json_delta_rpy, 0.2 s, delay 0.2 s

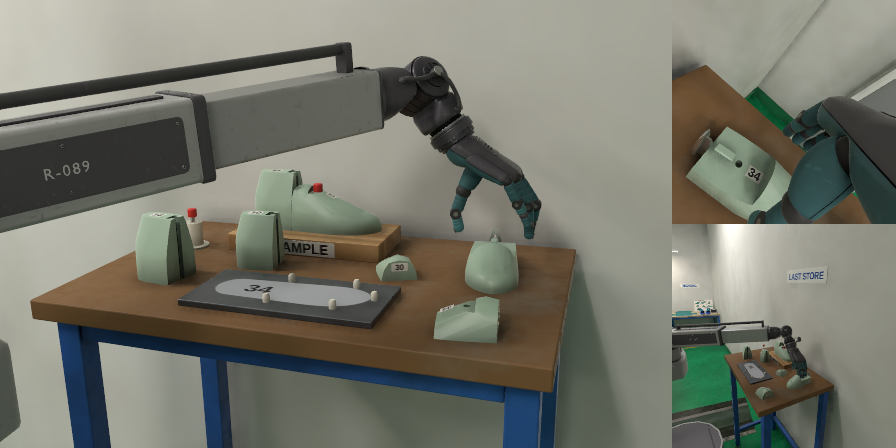R 649 -528 78, 0 1 -100, 1 -100 -1, 86, tips 15 -3 122, 21 97 121, 4 98 123, -13 98 120, -28 97 101. Base. Camera -392 -615 360, 92 29 -26, 29 -96 -3

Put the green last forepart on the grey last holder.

{"arm": {"position": {"x": -0.2, "y": 0.1, "z": -20.0}, "grip": 0.78, "thumb": {"thumb_x": -0.2, "thumb_y": 4.7, "thumb_z": -0.1}, "index": {"index_x": 0.0, "index_y": -14.4, "index_z": 1.6}, "middle": {"middle_x": -0.1, "middle_y": -4.7, "middle_z": 0.0}, "ring": {"ring_x": -0.1, "ring_y": -3.6, "ring_z": 0.0}, "little": {"little_x": -0.1, "little_y": -4.9, "little_z": 1.2}}}
